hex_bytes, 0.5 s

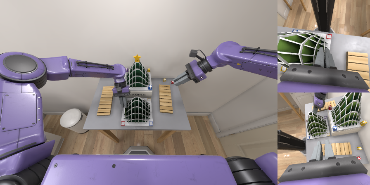R 203 371 334, -64 77 0, 0 0 100, 13. L -92 529 276, 11 82 -56, -99 14 1, 8. Base. Head 0 54. Camera 1502, 0 81 58, 100 0 0

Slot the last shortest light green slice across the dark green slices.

800800800800800800DB5854838784800800800E6D800800800800800
